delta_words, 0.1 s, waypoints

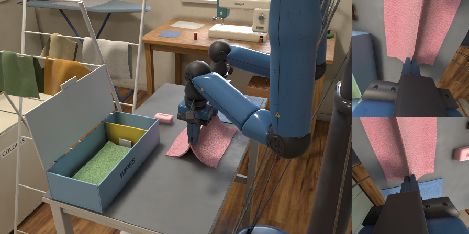R 126 609 1148, -6 100 1, -92 -6 40, 5. L 46 608 965, -5 100 4, 91 6 -40, 5. Base. Camera 679, -1 48 88, 100 1 0

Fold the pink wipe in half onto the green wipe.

R left 15 up 59 near 5 tipaway 1 tipleft 4 close 1 L left 15 up 60 near 4 tipaway 3 tipleft 4 close 5 B500501500
